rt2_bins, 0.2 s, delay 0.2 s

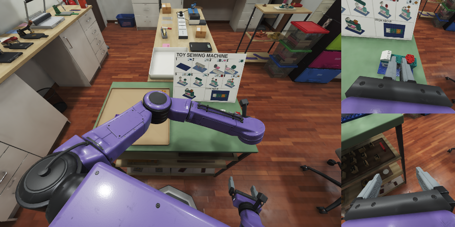R 336 -260 719, 82 0 -57, 0 -100 0, 94. L 584 -113 912, 77 15 -61, 19 -98 0, 15. Base. Head 23 54. Camera 118 28 1435, 54 23 -81, 39 -92 0

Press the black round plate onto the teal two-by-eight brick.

0 128 128 128 128 128 128 0 132 129 124 128 128 128 254 128 128 128 128 128
